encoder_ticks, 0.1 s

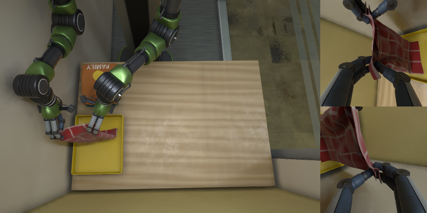R joints -4 13 105 3 -105 -7, 653 -159 301, 78 18 -60, 59 11 80, 0, tips 0 -5 141, 12 8 144, -12 6 144. L joints -25 11 104 11 -95 18, 612 -38 295, 78 -31 -54, -59 -11 -80, 0, tips 0 5 142, 12 -6 144, -12 -6 144. Torso joints 758. Base. Camera 658 226 1093, -22 -2 -97, -16 99 1
2003,2194,3245,2082,852,1972,0,0,-5,141,12,8,144,-12,6,144,1768,2176,3227,2170,963,2256,0,0,5,142,12,-6,144,-12,-6,144,758,0,0,2048

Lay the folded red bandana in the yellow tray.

2000,2222,3189,2080,857,1974,0,0,9,133,12,-4,138,-12,-4,138,1785,2200,3175,2187,969,2243,0,0,-9,134,12,6,138,-12,6,138,758,0,0,2048
